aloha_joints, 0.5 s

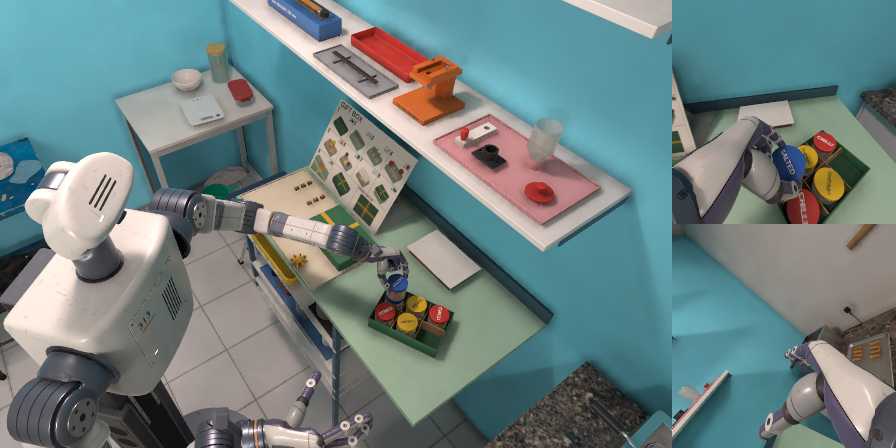R joints 9 16 -14 141 12 -49 98, 500 -82 428, 50 86 3, 86 -50 8, 96, tips 15 -12 123, 21 106 124, 4 106 125, -13 107 122, -28 104 102. L joints 4 44 -5 110 16 -67 87, 566 397 145, 45 -30 -84, -56 -83 0, 35, tips 15 -11 124, 15 -78 125, 6 -45 63, -10 -43 55, -22 -42 50. Torso joints 889. Camera 562 -422 1248, -14 66 -74, 98 22 1
[0.068, 0.762, -0.091, 1.916, 0.273, -1.162, 1.527, 0.36, 0.015, -0.011, 0.124, 0.015, -0.078, 0.125, 0.006, -0.045, 0.063, -0.010, -0.043, 0.055, -0.022, -0.042, 0.050, 0.149, 0.282, -0.248, 2.462, 0.204, -0.855, 1.715, 1.00, 0.015, -0.012, 0.123, 0.021, 0.106, 0.124, 0.004, 0.106, 0.125, -0.013, 0.107, 0.122, -0.028, 0.104, 0.102, 0.889]

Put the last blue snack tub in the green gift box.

[0.428, 0.658, -0.334, 1.581, 0.485, -0.988, 1.172, 0.21, 0.016, -0.025, 0.123, 0.016, -0.065, 0.124, 0.006, -0.045, 0.063, -0.011, -0.042, 0.056, -0.022, -0.042, 0.050, 0.149, 0.284, -0.247, 2.463, 0.205, -0.854, 1.715, 1.00, 0.015, -0.012, 0.123, 0.021, 0.106, 0.124, 0.004, 0.106, 0.125, -0.013, 0.107, 0.122, -0.028, 0.104, 0.102, 0.889]
